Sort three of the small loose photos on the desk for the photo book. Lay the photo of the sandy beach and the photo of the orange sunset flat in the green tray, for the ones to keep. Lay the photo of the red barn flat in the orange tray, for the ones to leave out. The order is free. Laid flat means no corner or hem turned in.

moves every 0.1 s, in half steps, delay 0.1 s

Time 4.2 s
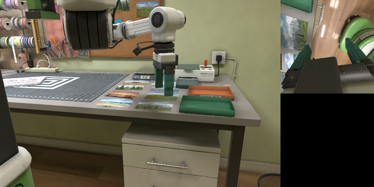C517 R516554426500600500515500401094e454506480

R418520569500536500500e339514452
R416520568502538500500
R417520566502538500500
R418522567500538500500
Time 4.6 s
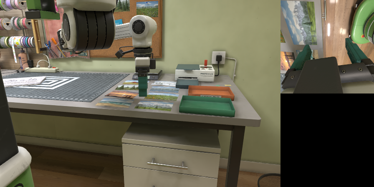C517 R499558440500600500488500401094e421510467

R420524569500528500500
R420526569
R420530569502504502500e419498419
R424532568
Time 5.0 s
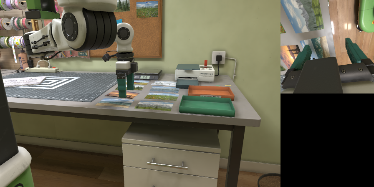C517 R482564455500600500476500403094e400512449

R434532562
R446532554
R460528543
R475522531
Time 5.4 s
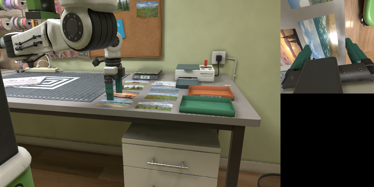C517 R470571466500600500475500403094e392513439

R488514518
R494506507
hold
hold
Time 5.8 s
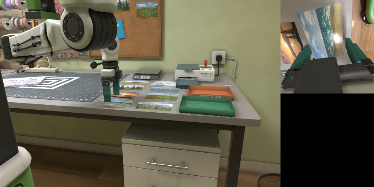C517 R468573468500600500476500403094e392514438

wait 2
R502500498
R502504498
R504506499500498500500
R504508499
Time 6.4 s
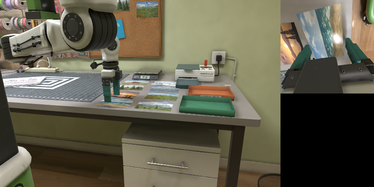C517 R469574468500600500476500403094e392515438

R505508497
R505508497
R505506497
R505506497500498500500
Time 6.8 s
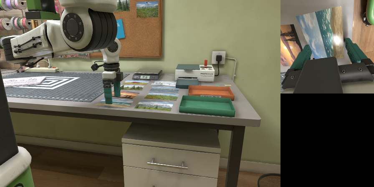C517 R470575468500600500477500403094e393516439

R503508497
R503508497
R504508499
R504508499
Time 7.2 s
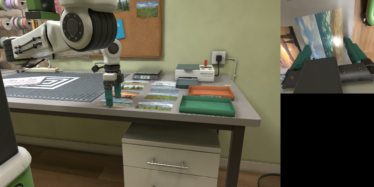C517 R470577467500600500477500403094e393517439

R500510500
R500512500
R500512500
R500500500
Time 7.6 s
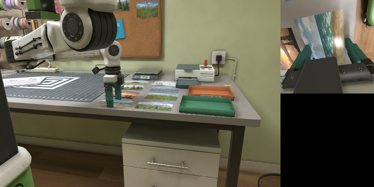C517 R471579467500600501477501403094e393518438

hold
hold
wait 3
R500502498
R500506498
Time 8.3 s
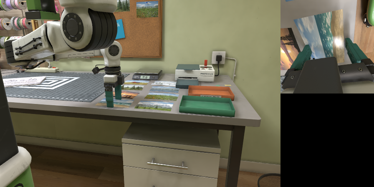C517 R471579467500600501477501403094e393518439

hold
hold
R500506498498500500487
hold
hold
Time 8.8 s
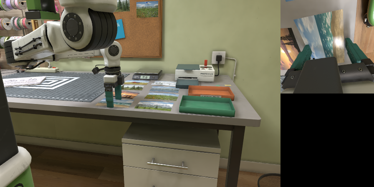C517 R471579467500600501477501403094e393519438

hold
hold
hold
R500502500
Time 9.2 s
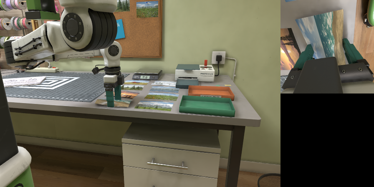C517 R471579467500600501477501403082e393519438

R500498500
R500494500498500500490
hold
hold
hold
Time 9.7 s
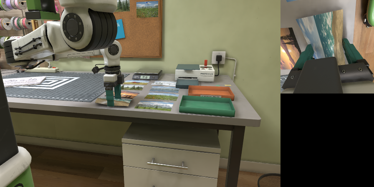C517 R471578467501600500477500403079e393518438

hold
hold
R500498498
R500494498
R500494500500500502490
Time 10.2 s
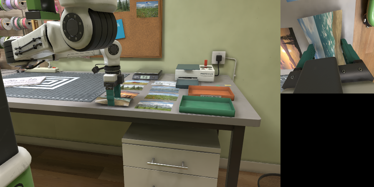C517 R471577467501600500477500403072e393518438

hold
hold
hold
R500500500500500500497
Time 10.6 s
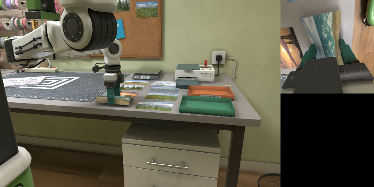C517 R471577467500600500477500403063e393517439

hold
R500498500
hold
R498498498
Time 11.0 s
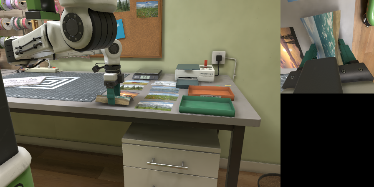C517 R471577467500600500477500403061e393517439

hold
hold
hold
R500494500
R502486500
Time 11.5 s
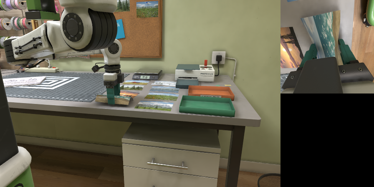C517 R470576467500600500477500403061e393517439

R502472500
R500460500
R500456500
R500462500
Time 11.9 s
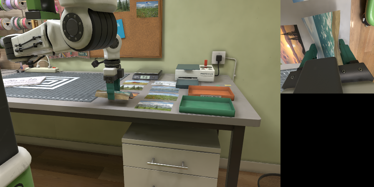C517 R471569467500600500478500403061e393513440

R500478500
hold
hold
R524496495
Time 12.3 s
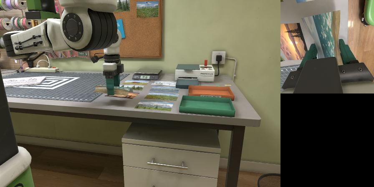C517 R471566467500600500477500403061e393512440

R547492490
R571490484
R584488481500502500500e564496575
R597488478500504500500e581496582
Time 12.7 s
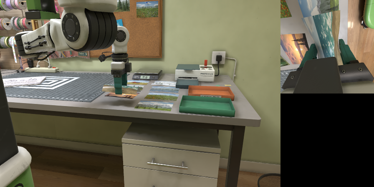C517 R484564464500600500477500403061e403512452

R603490477e597498584
R605492477500502500500e604500579
R605494477500504498500e608498570
R605494475
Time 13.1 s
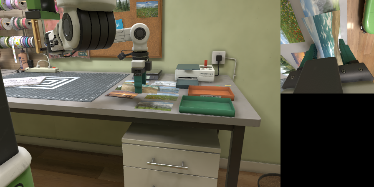C517 R506563460500600501475500403061e424511469

R607498476500504500500
R607500476
R607502478500504500500
R605504477e618502523
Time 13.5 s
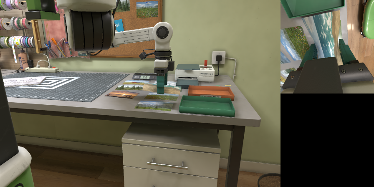C517 R528562455499600500472500404061e450512478

R603508477498504498500e609496515
R592508479e599498507
R579506482500502498500
R562506487
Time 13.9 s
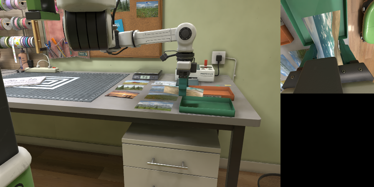C517 R548564450500600500470500404061e471512480

R545506489
R524502495
hold
hold
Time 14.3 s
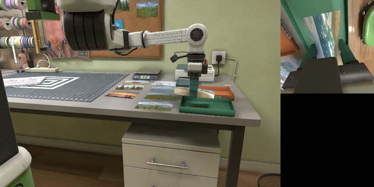C517 R554565449500600500470500405061e477512480

R500500500
hold
R507500495
R522502490
R538506486
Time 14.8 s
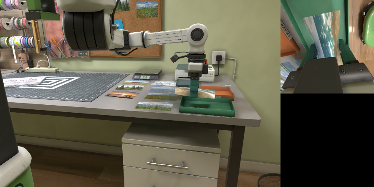C517 R556565448500600500470500405061e480513480

R546512483
R542520484
R531532488
R518536494
